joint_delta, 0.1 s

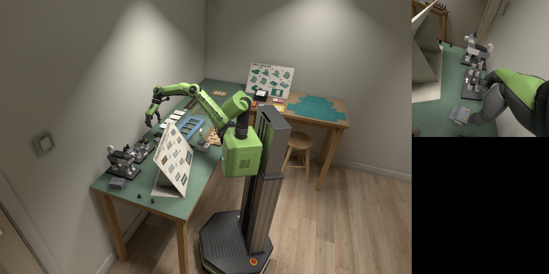R joints -41 126 54 72 102, 506 -497 159, -11 13 -99, 77 64 0, 60, tips 15 9 125, 24 84 126, 7 84 125, -10 40 66. Torso joints 532. Base. Camera 407 1013 1072, -14 -81 -57, -99 16 2

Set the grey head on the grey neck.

R500500498502500501t500500500i500500500m500500500r500500500 T474 B500500500
